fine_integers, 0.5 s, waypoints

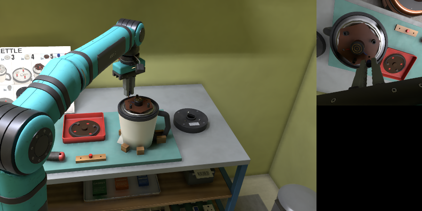R 420 -489 239, 0 0 -100, -11 99 0, 11. Base. Camera -412 10 811, 67 -51 -54, -57 -82 7
41955,-48918,23947,1792,-31316,1,1142,0,0,0

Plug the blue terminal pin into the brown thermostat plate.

41908,-48996,21632,1790,-31316,-3,0,3,-8,0
